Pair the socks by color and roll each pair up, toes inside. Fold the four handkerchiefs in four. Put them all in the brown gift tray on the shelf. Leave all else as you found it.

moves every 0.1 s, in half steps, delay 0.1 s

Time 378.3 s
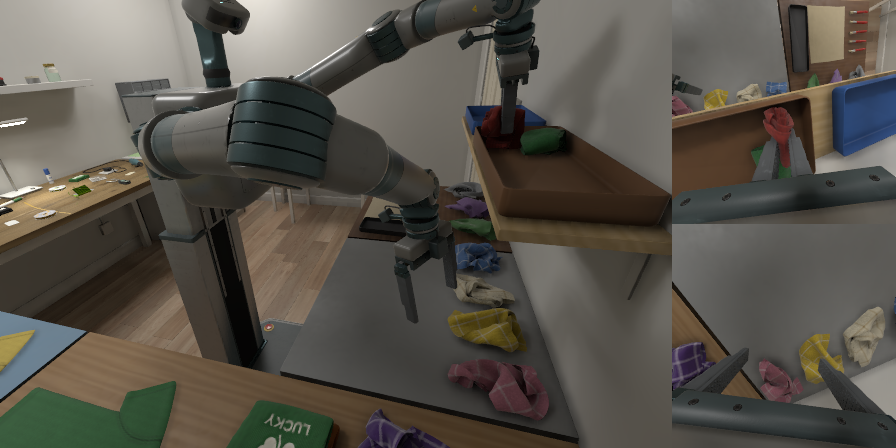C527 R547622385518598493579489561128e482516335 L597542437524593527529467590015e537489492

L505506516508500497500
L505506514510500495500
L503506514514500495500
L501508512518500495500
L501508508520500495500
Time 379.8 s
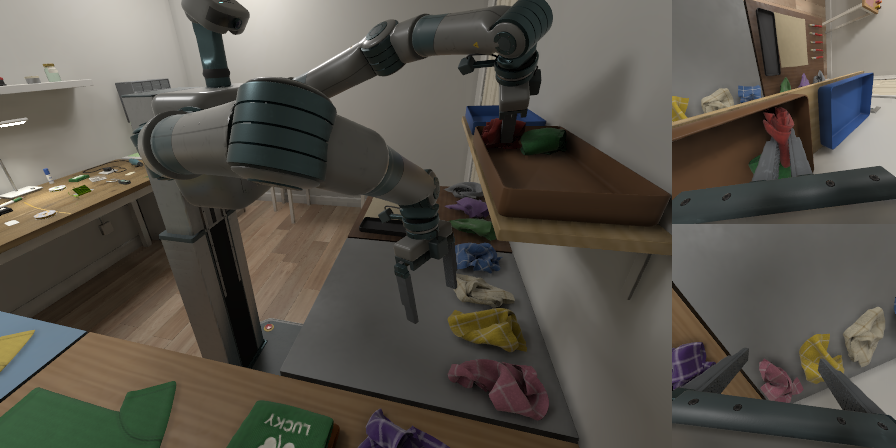C527 R547622385519598493579489561128e482516335 L598546437532578553524439575015e531496475

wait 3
L496498504
hold
hold
L496498506
L496498504500500500510
L496500502496500500500
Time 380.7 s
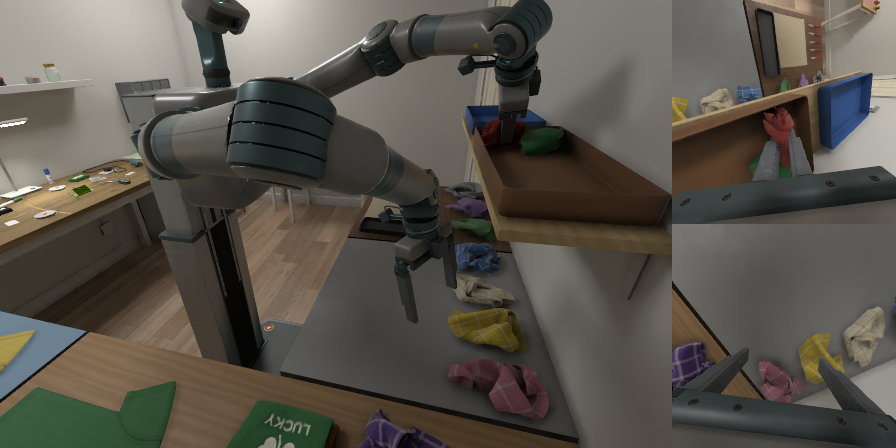C527 R547622385519598493579489561128e482516335 L598546437533578553524439575015e531496475

L496500500492500503500
L496500498486500503500
L494500498482500505510
L494502494478500506500
L494502494476500506510
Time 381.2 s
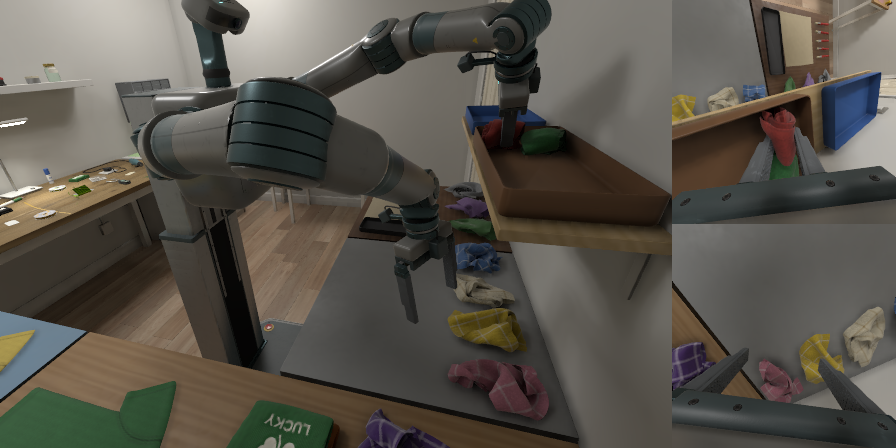C527 R547622385519598493579489561128e482516335 L597546436531583547525446580035e533494480

L493500492474500508500
L493500490473500508510
L493498490471500510500
L493496490471500510509
L493490492473500508500
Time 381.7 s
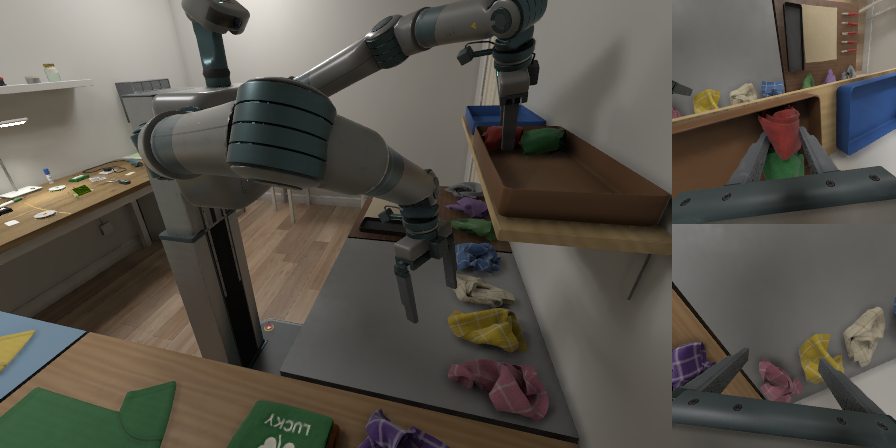C527 R547622385519598493579489561128e482516335 L596547434526592529528464589064e537491490

L493480492474500506506
L492464495478500504500
L488446499482500503503e495476520
L482436503486500501500
L476432506490500499500
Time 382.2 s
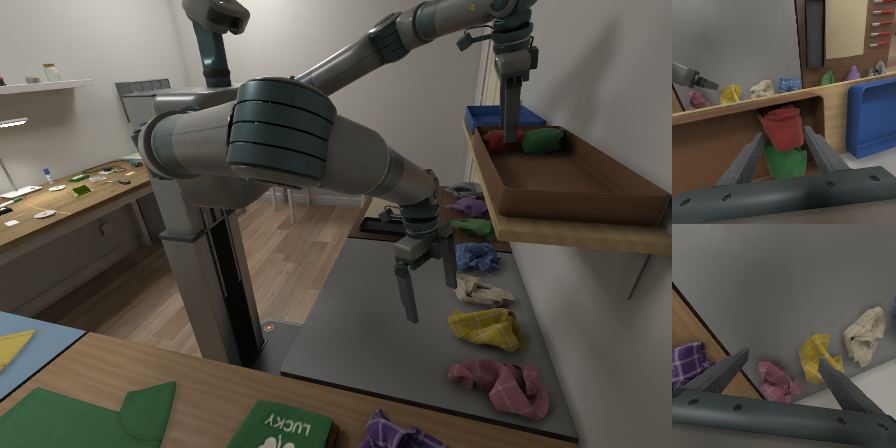C527 R547622385518598493579489561128e482516335 L595540432522597513529481594073e537486497

L471436508492502497500
L469438510494502496503
L473448510
L479460510496500500500
R498498502 L488478507
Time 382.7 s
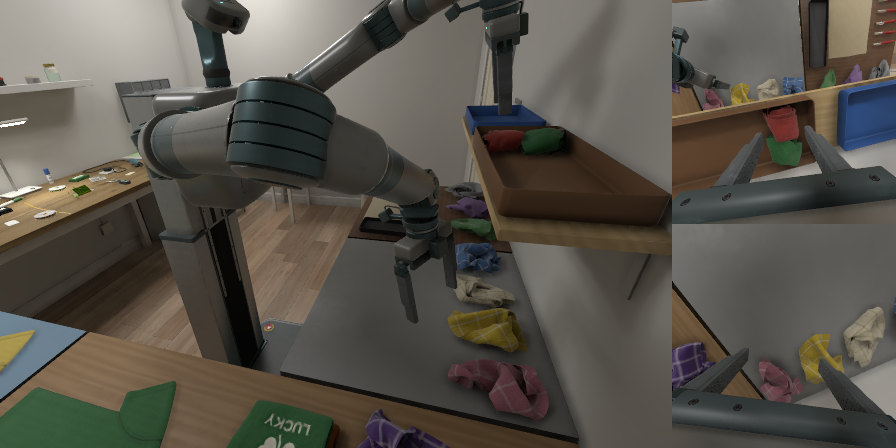C527 R547622385519598493579489561128e482516335 L589527433524597507530485594076e535479503

L494490504
hold
hold
R496498502500502500500 L490498505
R494496502502506502495 L480498507500498498496
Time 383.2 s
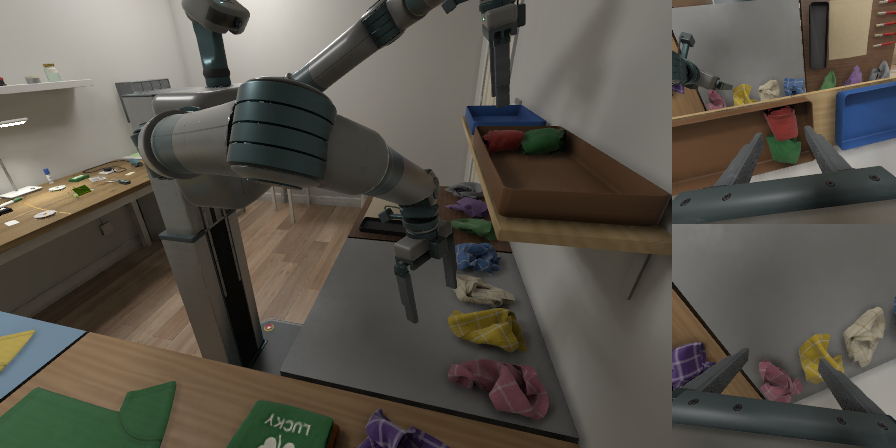C527 R547622385518598493579489561128e482516335 L589525433524597507529487595076e535479504

R490496501506512506500 L465498513498498500500
R488496501511518509495 L449498518496496500495
R484496499515524513500 L431498523494494502500
R482496499519528515494 L420498526494494502495e496478556
R480494497521532515500 L416500526494494502500
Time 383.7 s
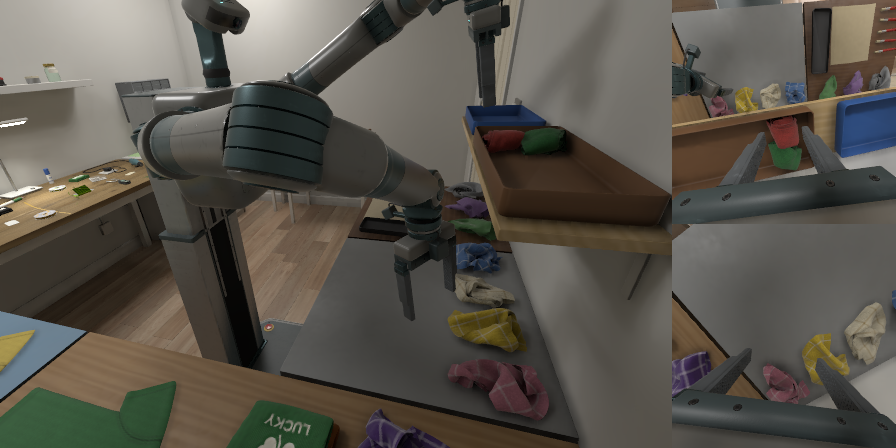C527 R545622385512599498586491550112e480518333 L579525436524597505527489596062e535475513

R480494497521532515496 L416504526494492502500
R480496499521532515500 L421514522494492502500
R478498500523532512496 L431524521492492503496
R480498499525532510500 L443534518494492502500
R480496497527532508496 L451542514494492502500
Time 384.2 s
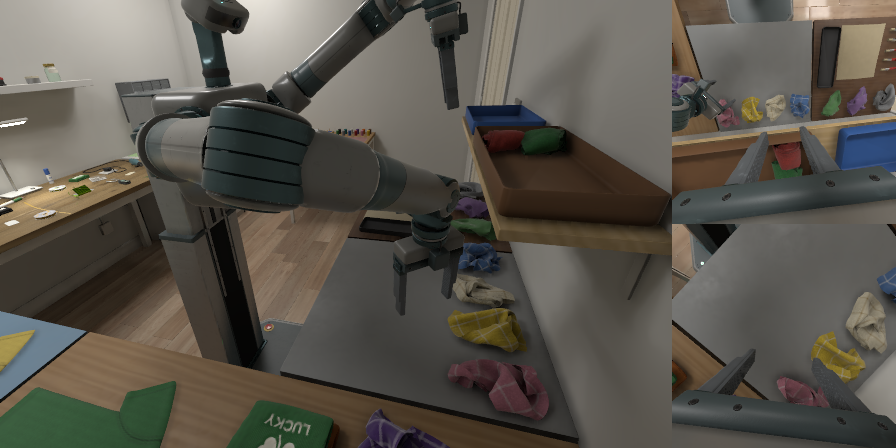C527 R540622384502599514596494526104e474522328 L562528440523597501521494598058e534472524

R480498497529530508500 L455548511494492502500
R478498500529530508497 L457550511494492502500e507512520
R480498499529530506500 L459554511494492502500e507512518
R480498499529530506496 L461558511494492502497
R478498502530526502500 L466568506496492502500
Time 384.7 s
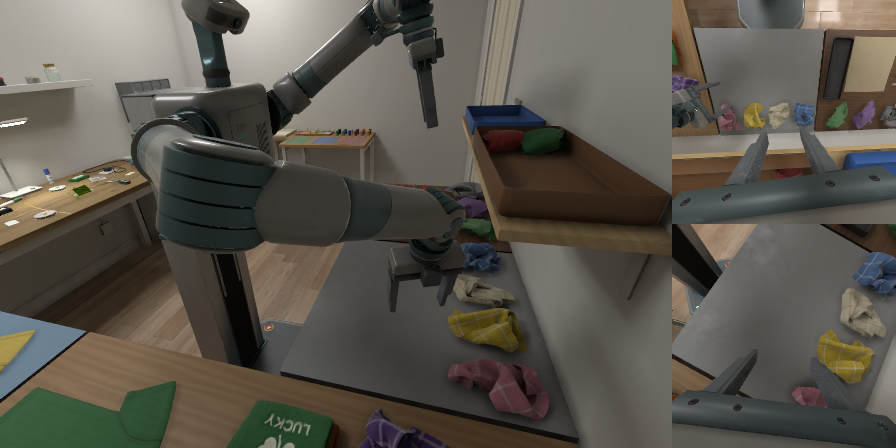C527 R536622384502595532600497504097e466527322 L554538442522598499516497599058e535474528

R478500502534524500497 L474580504496492502500
R478500502536520497500e438542468 L484596499498492502500
R480500499538518495496e438544472 L490606497498492502497e519528491
R480498501538516493500 L494612494500492500500e528548474
R478500502540514493497 L496614494500492500500e530556472
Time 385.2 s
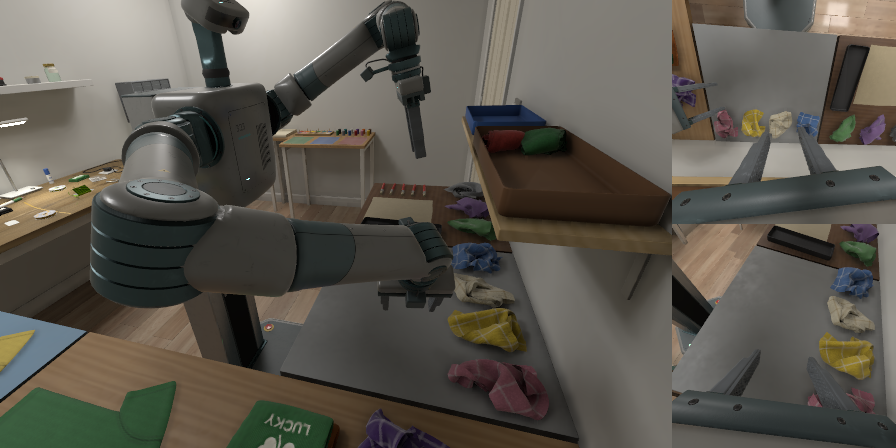C527 R532622383510582557599499484086e449537314 L549560442521598498509500600052e540481527

R476500502539514491500 L495616492500492500500e534566468
R478500502537514491497 L499614492500494500500e528560466
R478498502535512491500 L503612488500494500500e527564464
R480498503533510492497 L509608481500496500497e525566456
R482498501531508492500 L516606471498496500500e523570450
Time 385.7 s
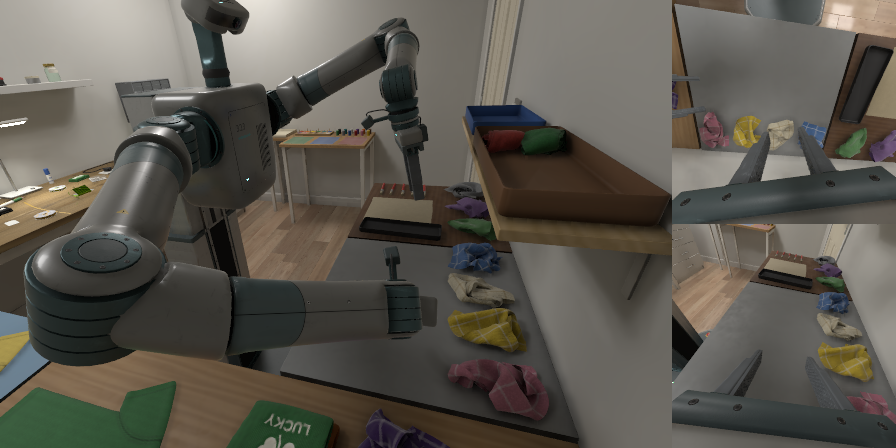C527 R527622383521562576596499473077e436548310 L549585439521598500503499600052e546495519

R484498501529504492500 L525604462
R484498501527502492500 L529602458
R486498503526500492495 L533598454
R484498505524500492500 L533598454
R484498503524500492500 L533598454500500498497
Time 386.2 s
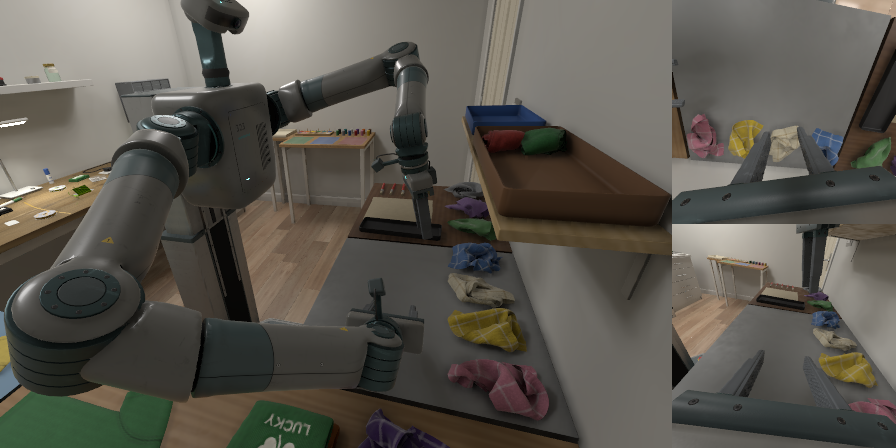C527 R524622383527543586596499471072e430556310 L555609430520598500502499600049e550511507

R484498503524500494500 L537596451
R486498503522500494500 L539594451498500500500e496578440
R488498503518500495500 L542590447
R490498503514500495500 L544584447498500502500
R492498503510500495500 L545574451498500502500
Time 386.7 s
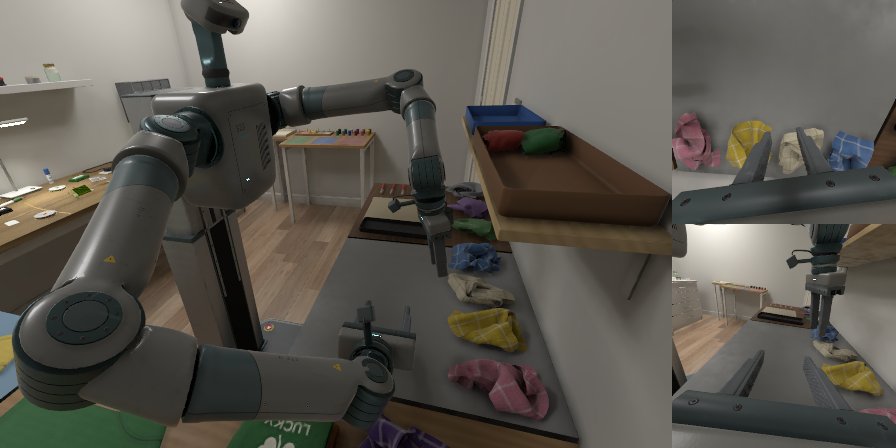C527 R521622383528527592596500471072e428563311 L564630419520598500502499600046e549529494

R492498503508500497500 L539562459498500502500
R496498502506500498500 L528544470498502502500
R496498502 L519526481
L509510489
hold
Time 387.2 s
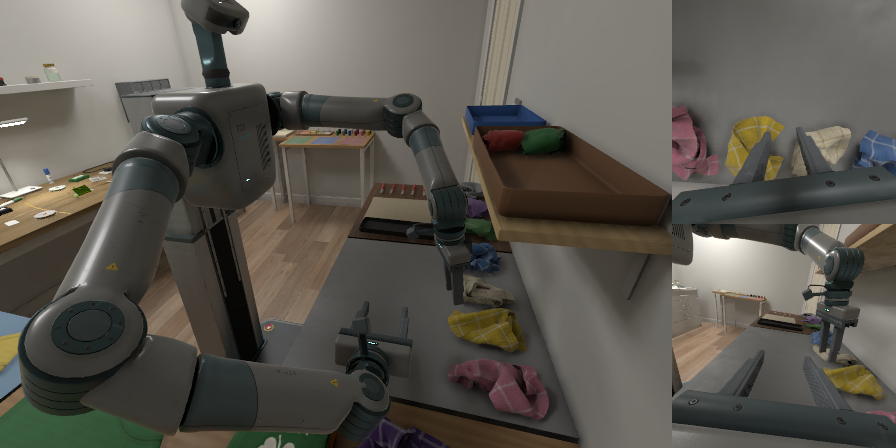C527 R520622383529522593596500471072e427564312 L571642411517598500502500600046e546539487

hold
L498498502
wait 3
L500498502
L500496502
hold
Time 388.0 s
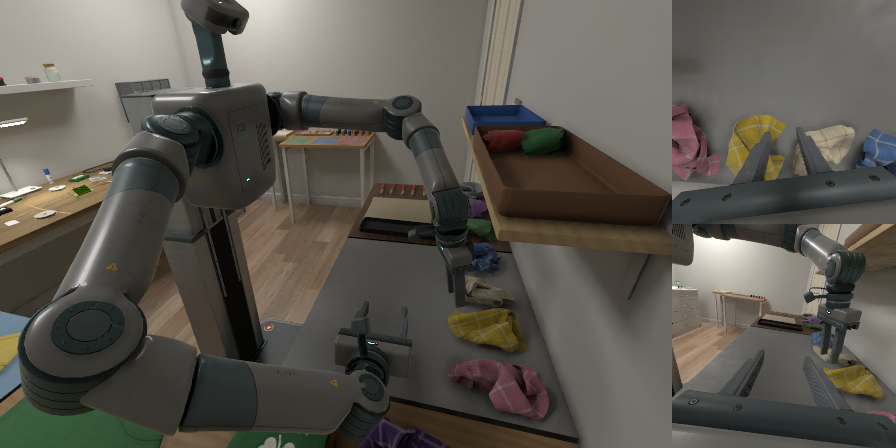C527 R520622383529522593596499471072e427564312 L571642410518598500502500600046e546539487

hold
L500504502498496504497
L500512500497494510493
L502526502493488519500
L504534502492486525500
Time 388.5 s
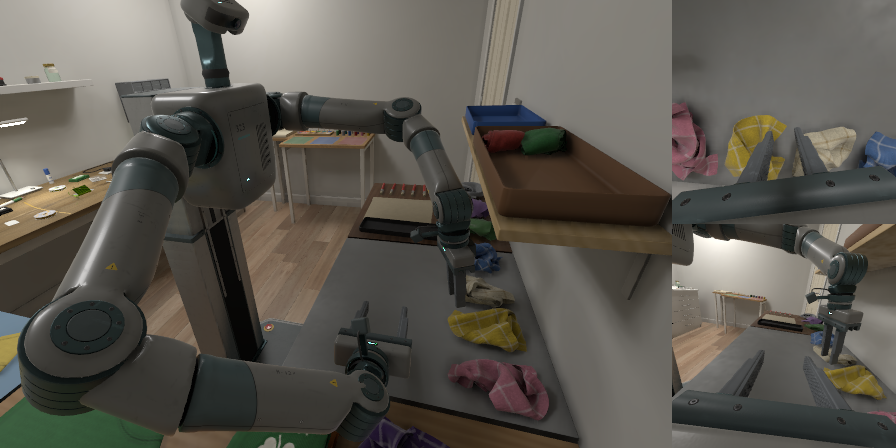C527 R520622383529522593596499471072e427564312 L571644410514599499500501600039e546541487

L504536502492486523500
L502530502493490517500
L500522500497494508500
L498518502500498504497
L498512500
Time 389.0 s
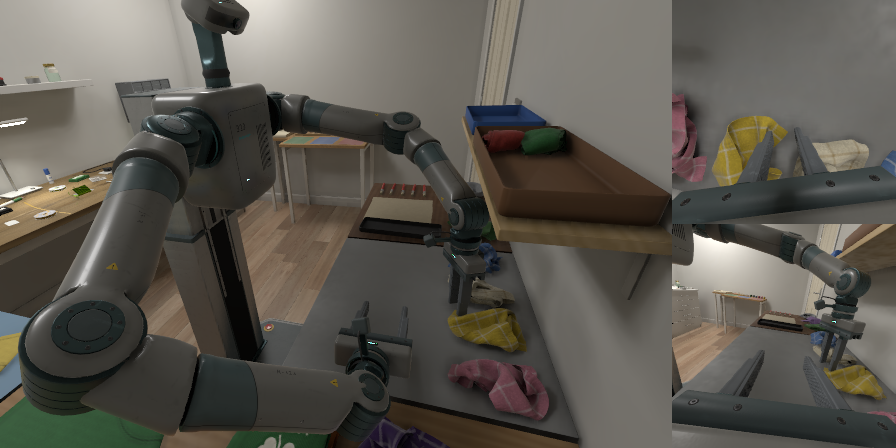C527 R520622383529522593596499471072e427564312 L572651410500600495491505600036e545551488

L498508502
L498504502
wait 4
L498498502
L498500502
L498504502
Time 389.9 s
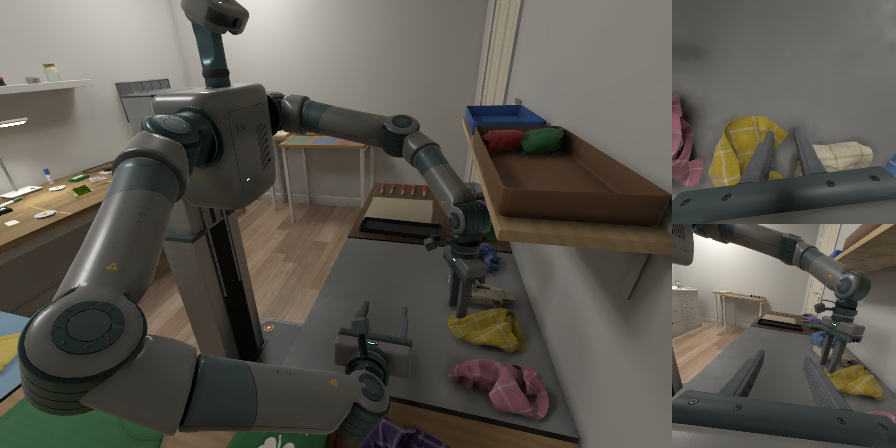C527 R520622383529522593596499471072e427564312 L572653410500600496491504600036e545552487

L498506502
hold
L500504502
hold
hold
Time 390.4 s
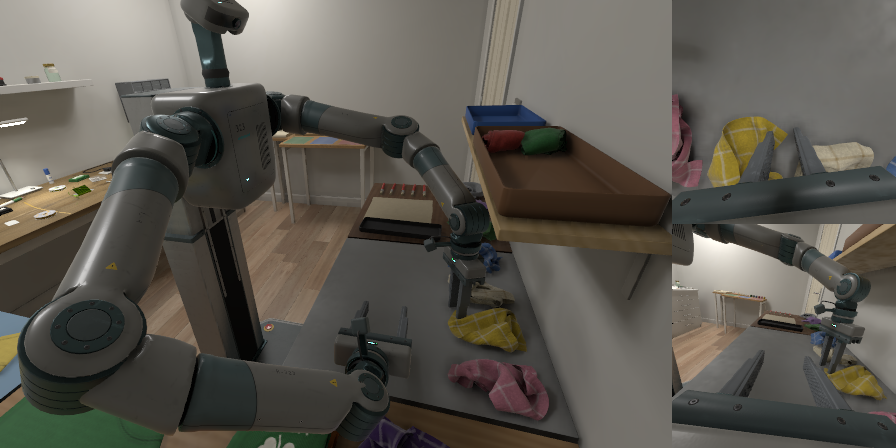C527 R520622383529522593596499471072e427564312 L572653410500600496491504600036e544553486

hold
L500504500500500500494
L500504498
L500504494498500500491
L499502492
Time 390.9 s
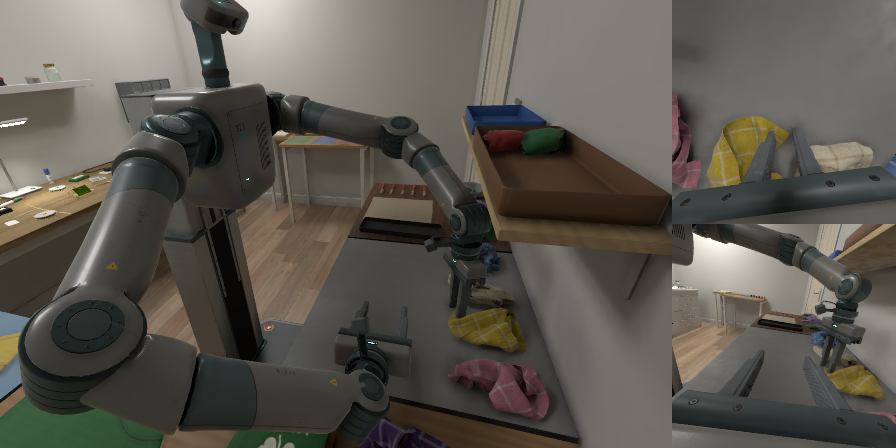C527 R520622383529522593596499471072e427564312 L572653409500600497491503600023e544553485

L499502492498500500490
L499502490498500500490
L497502492500500500497
L498502494
L498504494500500500496
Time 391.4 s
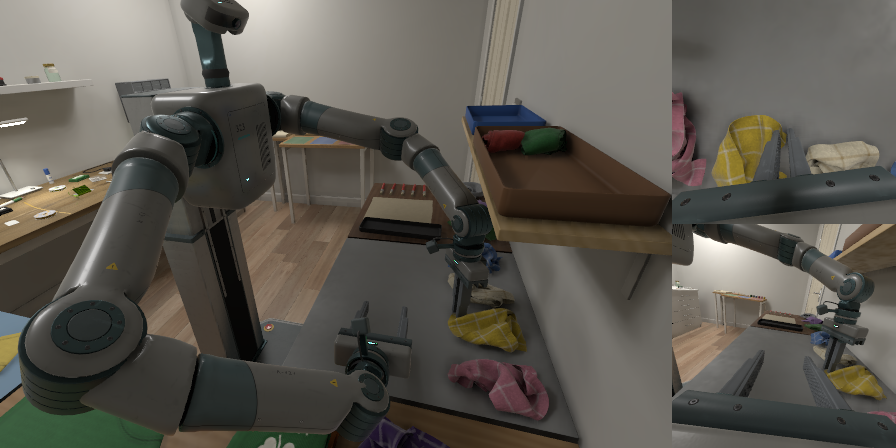C527 R520622383529522593596499471072e427564312 L573653407500600496491504600009e543554483

L498504496
L496504498500500500504
hold
hold
hold
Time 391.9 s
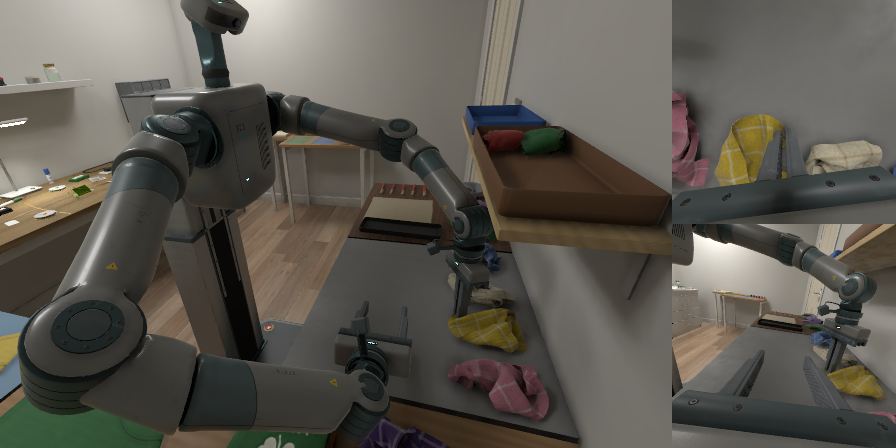C527 R520622383529522593596499471072e427564312 L573653406500600497491503600007e542554482

hold
hold
L498502500498500500495
hold
L498504500
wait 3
L492496505502498500500
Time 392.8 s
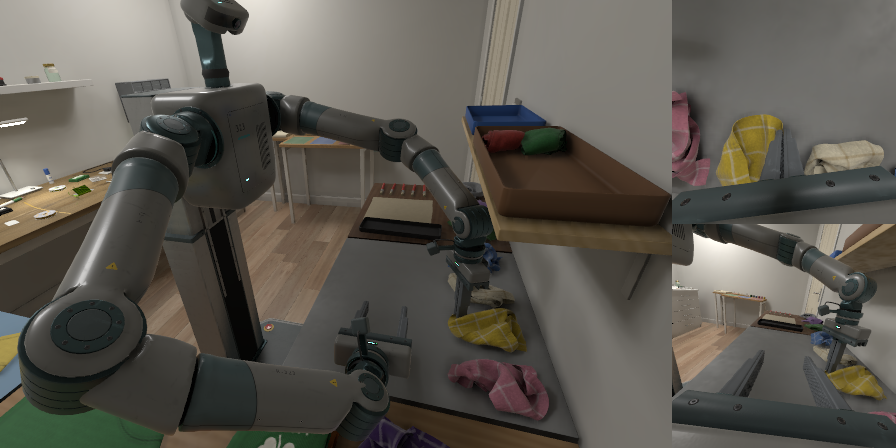C527 R520622383529522593596499471072e427564312 L573653406500600496491504600002e542554482

L485488509504496498500
L473470514506492496500
L461452521507486491500
L448438530505478492500
L438432535505474492500
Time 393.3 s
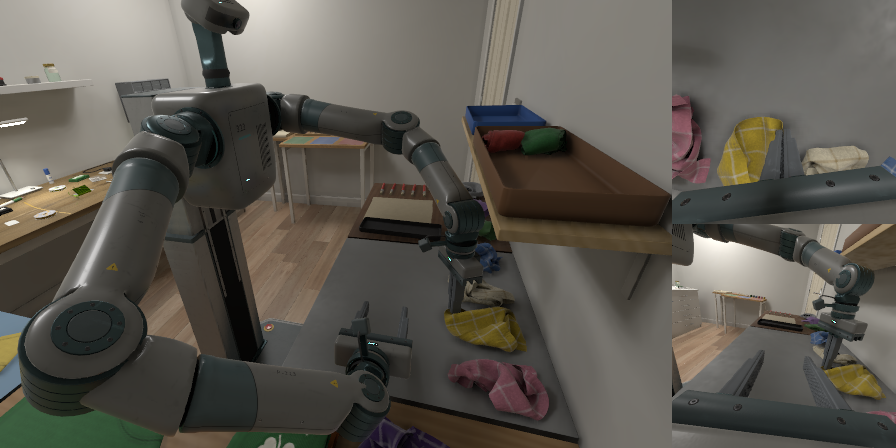C527 R520622383529522593596499471072e427564312 L567647409505600500484501599002e545546485

L439426538504470496500
L439424538502466498500
L445420540502462500500
L447416540500462502500
L453412539500462504500
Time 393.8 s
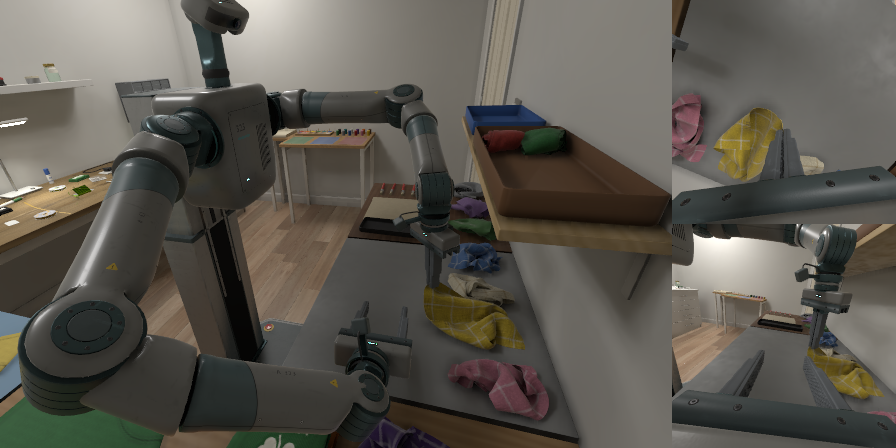C527 R520622383529522593596500471072e427564312 L555632416508600503462501592002e548532492

L455410539498462504500e504432534
L461410537498462506500
L465408537498462506500
L469406536496462506500
L469404536496462504500
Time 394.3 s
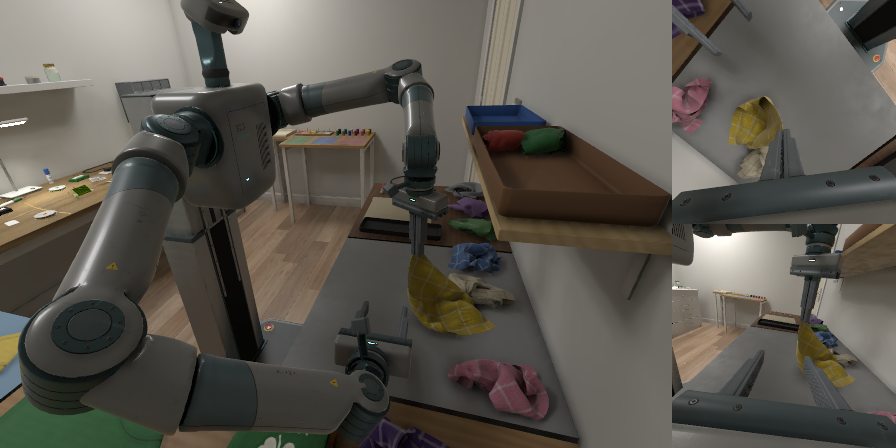C527 R520622383529522593596500471072e427564312 L545610424504600503435500576002e549514503

L469404536496462504500
L471404536496462504500
L475404536498464504500e489438541
L478404536498464504500e485436539
L482402533498466502500e482438535
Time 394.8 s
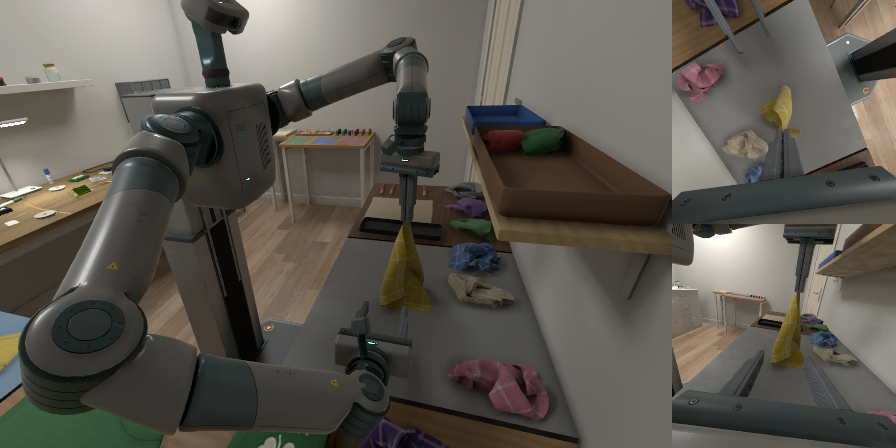C527 R520622383529522593596499471072e427564312 L540589432501600500416500554002e547499514

L488402531500466502500e480440535
L492400531500466502500e478442532
L494402530500466502500
L494408529500470500500
L494418525500474500500
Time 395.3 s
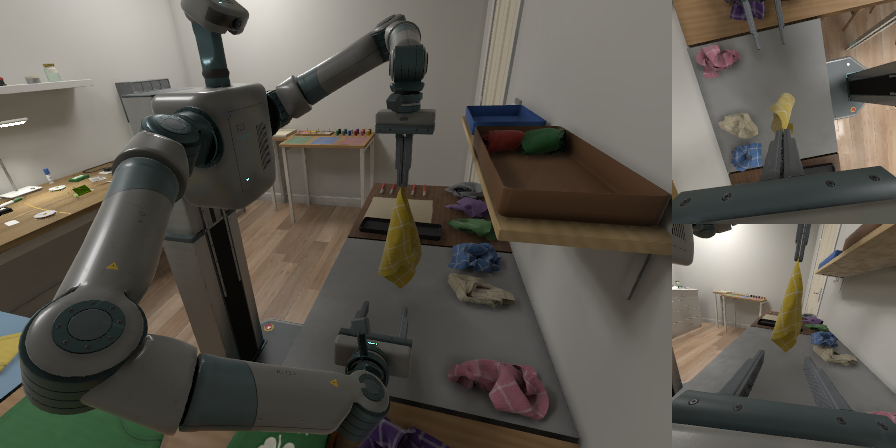C527 R520622383529522593596500471072e427564312 L538568438500600500405500531002e542486522

L495438518500480500500
L497460512500486500500
L499480508
hold
hold
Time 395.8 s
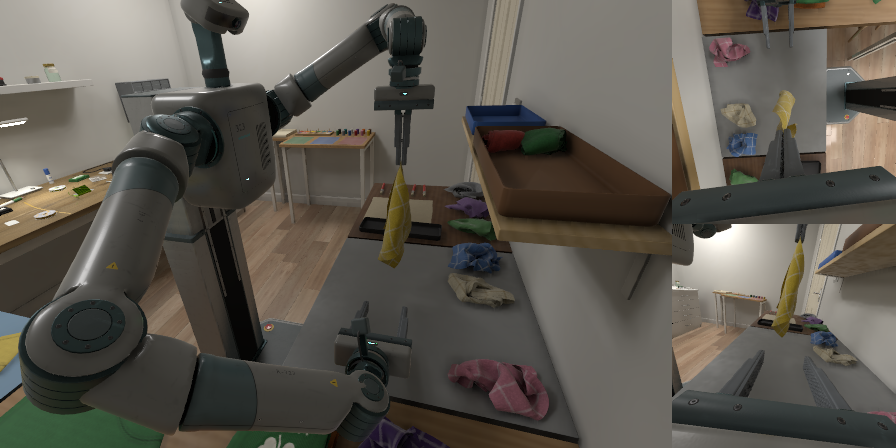C527 R520622383529522593596500471072e427564312 L537559440500600500402500521002e540481525

hold
hold
hold
hold
hold
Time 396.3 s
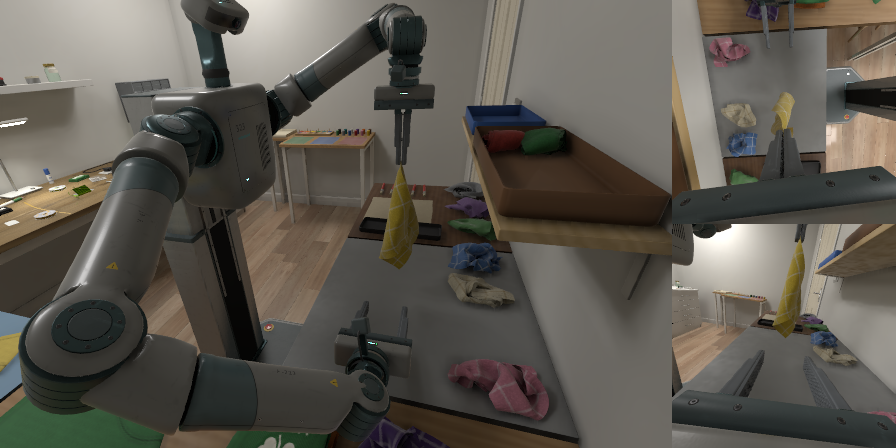C527 R520622383529522593596499471072e427564312 L537559440500600500402500521002e540481525

hold
hold
hold
hold
hold
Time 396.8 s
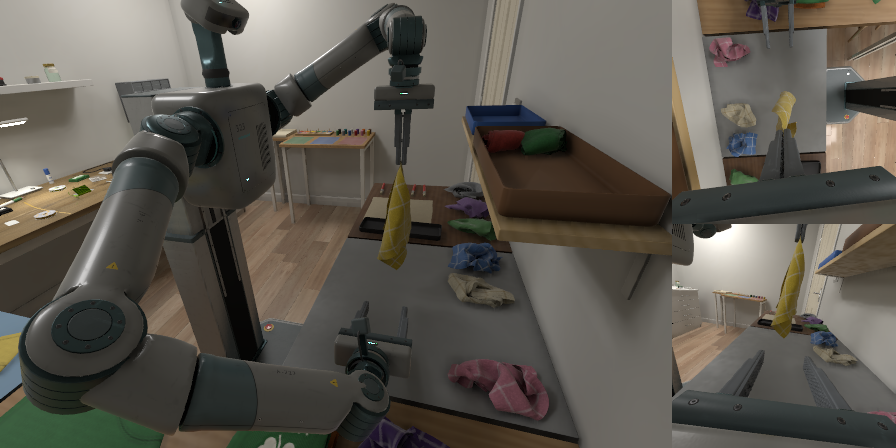C527 R520622383529522593596499471072e427564312 L537559440500600500402500521002e540481525

hold
hold
hold
hold
hold
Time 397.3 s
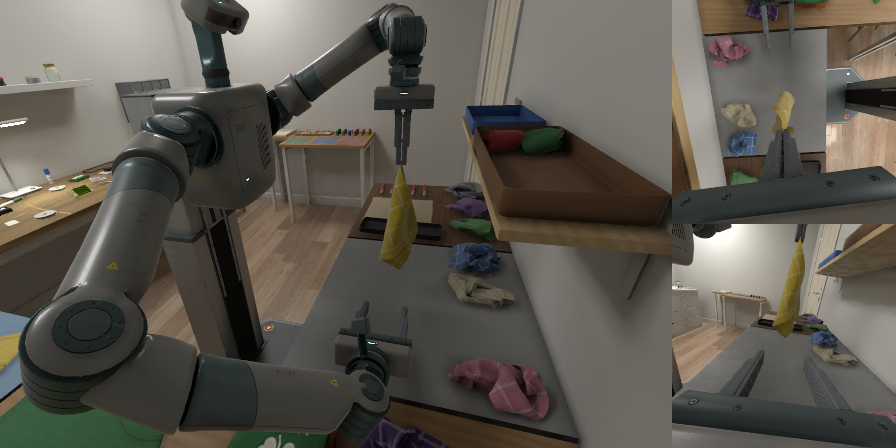C527 R520622383529522593596499471072e427564312 L537559440500600500402500521002e540481525

hold
hold
hold
hold
hold
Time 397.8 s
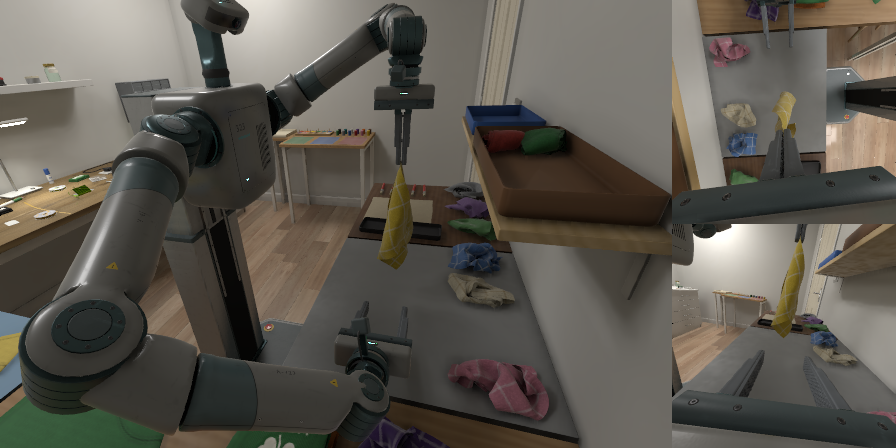C527 R520622383529522593596499471072e427564312 L537559440500600500402500521002e540481525

hold
hold
hold
hold
hold
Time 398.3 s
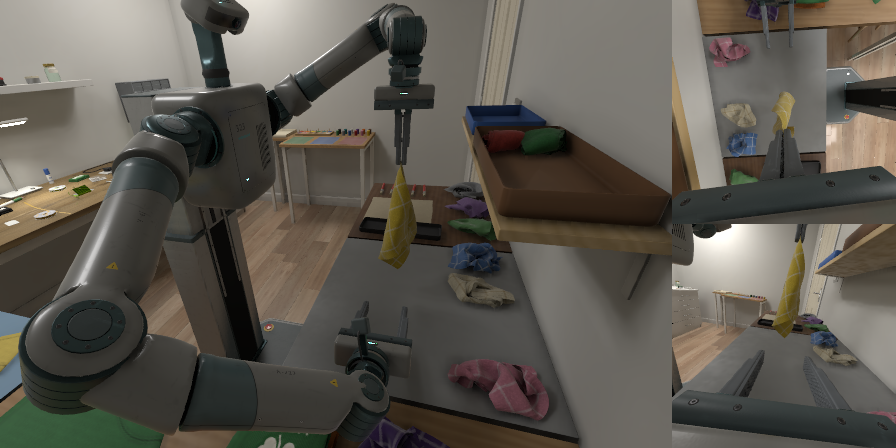C527 R520622383529522593596499471072e427564312 L537559440500600500402500521002e540481525

hold
hold
hold
hold
R498498504 L498498502500498500500
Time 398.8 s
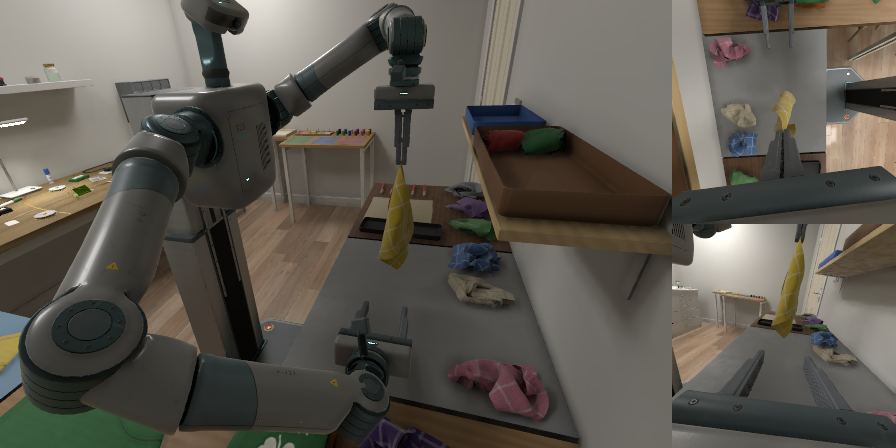C527 R520622383529522593596499471072e427564312 L537559440500600500402500521002e540481525

R498496506500500500497 L498498502500494500500
R499494510 L500498502500490500500
R499492512 L500498502500486500500
R501488516 L502498502500480500500
R501486520 L502498502500474500500
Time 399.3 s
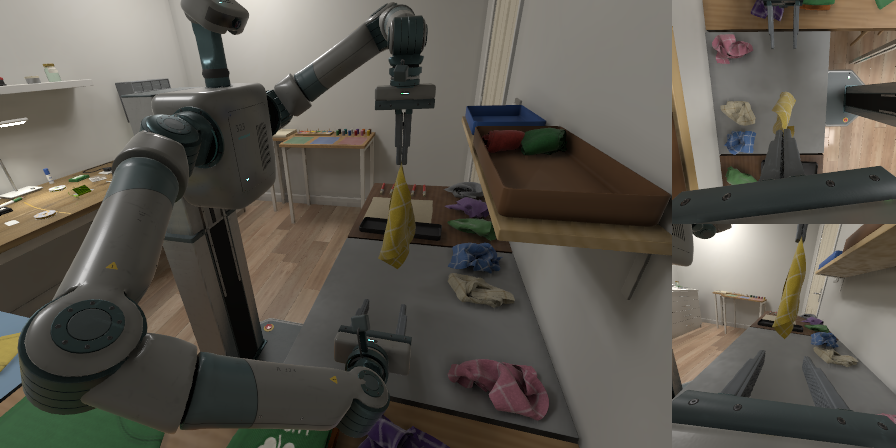C527 R520621385529522593596500471069e427564312 L538559440500600500401500513002e539481525

R502484522 L502498502500470500500e493488492
R500484524 L502498502500466500500
R500484524498500500500 L502498502500466498500
R500484526 L504498502500464498500
R502484526 L504498502500466500500
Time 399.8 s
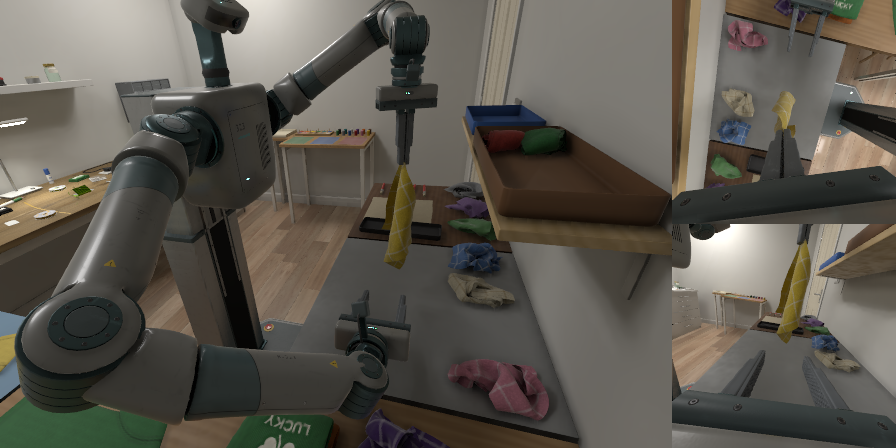C527 R520618389529522593596499471069e427563312 L539559440500600500401500488002e537478524

R502484526500500500497 L504498502500466500500
R502482526 L504500502500466500500
R502482526498500500500 L504500502500464500500
R502482526 L502498502500464500500
R500484526 L502496502500464498500
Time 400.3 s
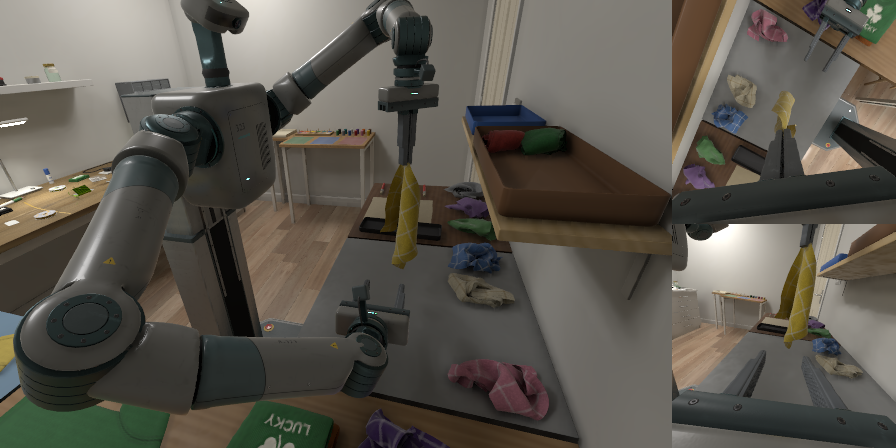C527 R521615395529523593596499471066e428562311 L540559439500600501408500462002e536476523

R500484526e512492499 L502498502500466498500
R500484526 L504498502498466500500e489488493
R502482526 L504498502498466500500
R502484526498500502497 L504498502500464500500
R502484526 L502498502500464500500
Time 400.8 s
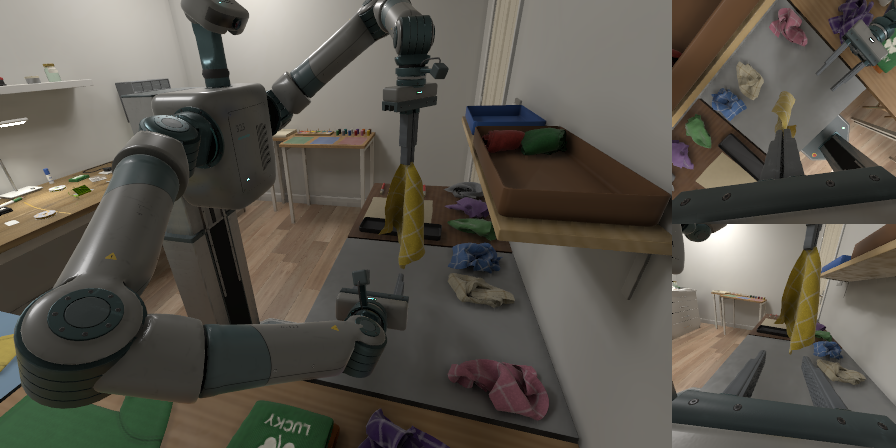C527 R522612400529523593596500471063e429560311 L541559439500600500421500439002e534473522

R500484526 L502498502500464500500
R500484526 L504498502500466500500
R502482526 L504498502500466498500
R502482526 L504498502500466498500
R502482526498500500500 L502498502500464498500
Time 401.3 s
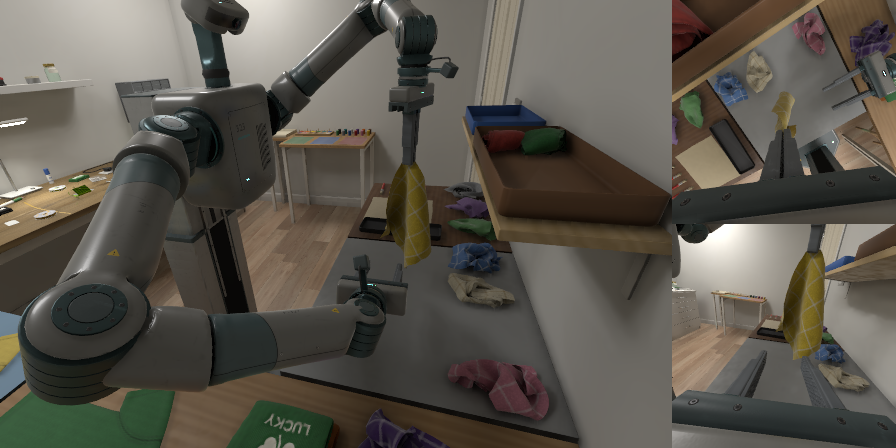C527 R522609405529524593596500471063e431559311 L542559439500600500440500420002e532470521

R500484524 L502498502500464500500
R500484524 L502498502500466500500
R500484524 L502500502500468500500
R502484522500500500497 L502498502500470500500
R501488520 L502498502500474500500
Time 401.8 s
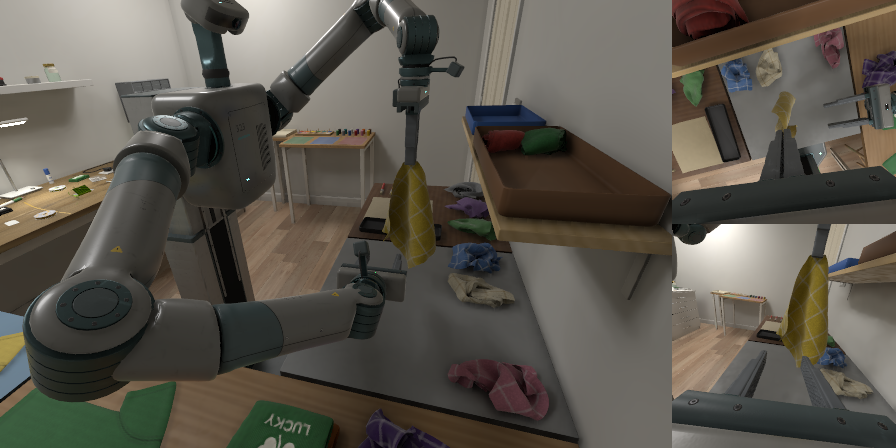C527 R522605410529525593596500470061e432558311 L543559439500600501463501407002e530468520

R501490516498500500500 L502498502500480500500
R499492512 L500500502500486500500
R499494510 L500498502498490500500
hold
hold
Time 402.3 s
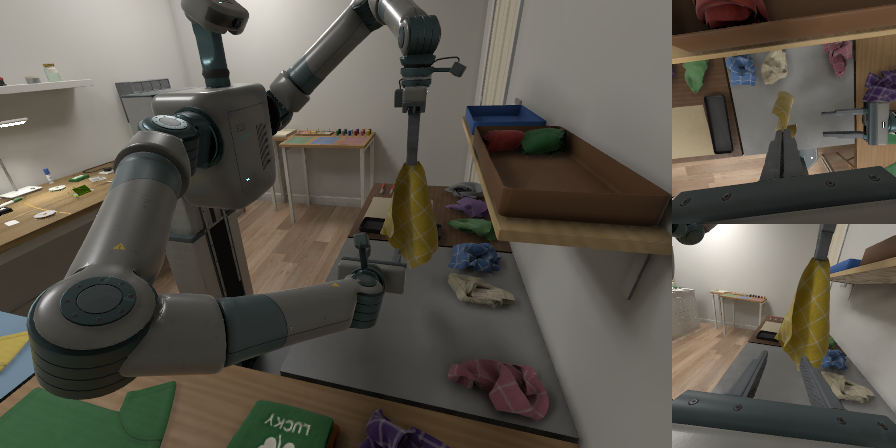C527 R523604412529526592596500470060e434558311 L544559439500600500474500404002e529467519

L498498504
hold
hold
hold
hold
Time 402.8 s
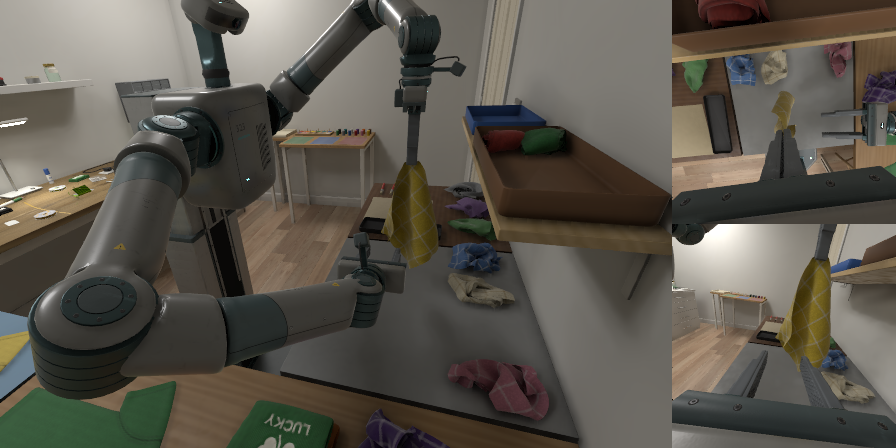C527 R523604412529526592596500470060e434558311 L544559439500600500474500404002e529467520

hold
hold
hold
hold
hold
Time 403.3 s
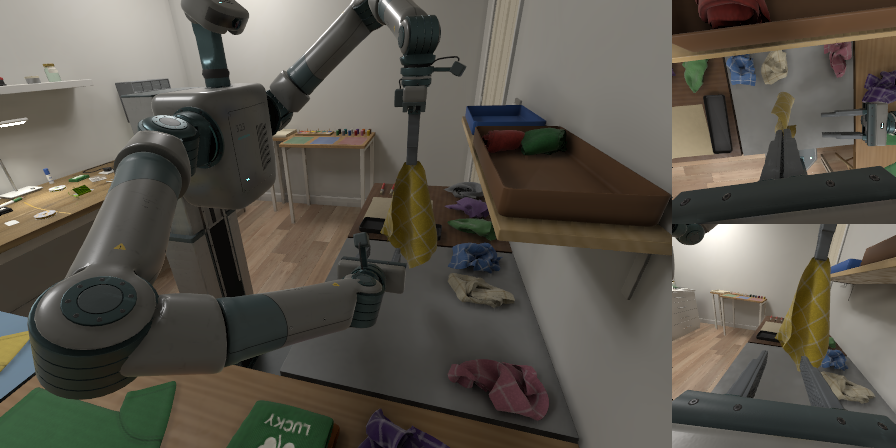C527 R523604412528526592596500470060e434558311 L544559439500600500474500404002e529467520

hold
hold
hold
R503498510
R505500518500498500492
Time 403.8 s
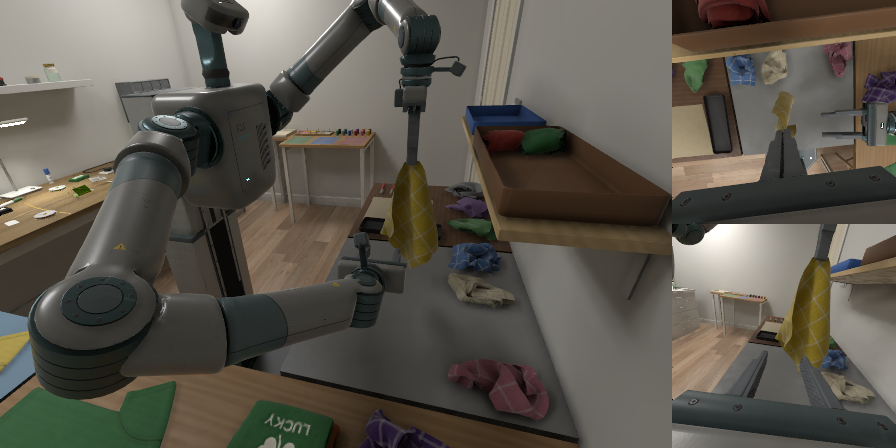C527 R523604413529526592596500470060e434558311 L543559439500600500474500404002e529467520

R513504535
R517508547500496500494
R522510559500496500500
R525510564500496500494e562514522
R523512569
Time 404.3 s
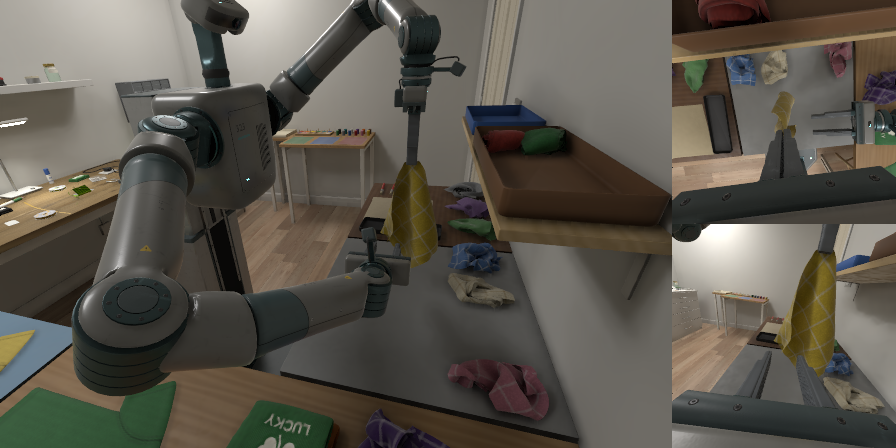C527 R527606423526525593596500473040e443561315 L544559439500600500474500404002e529467520

R523512567498498500496
R519514565
R518512559
R513510547
R508508533
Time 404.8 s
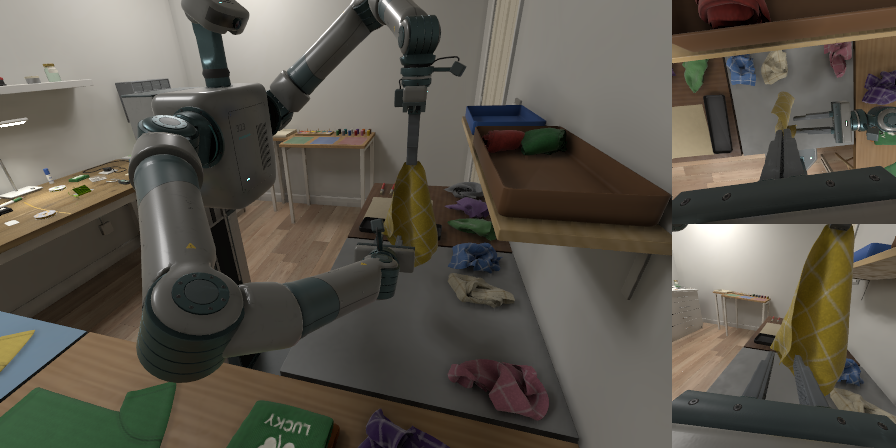C527 R531609436525526593597500474036e454564320 L544559439500600500474500404002e529467519

R503504518
R501500510
hold
hold
hold
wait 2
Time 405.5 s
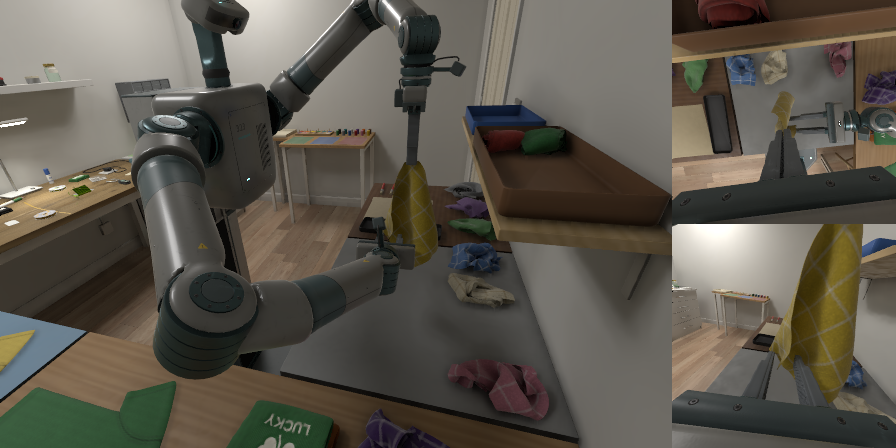C527 R532610438525526593597500474036e456565321 L544559439500600500474500404002e529467519

hold
R498498502500500500481
hold
hold
hold
R498498502500500498483
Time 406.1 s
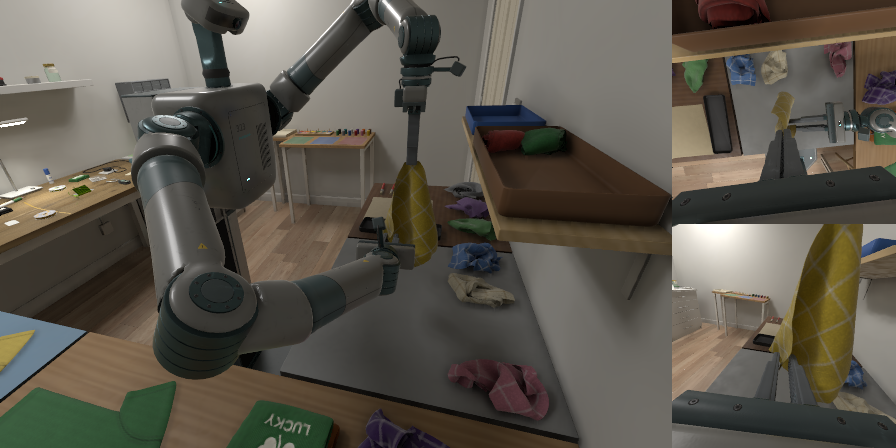C527 R532610438525526593597500474017e456565321 L544559439500600500474500404002e529467519

hold
hold
hold
hold
hold
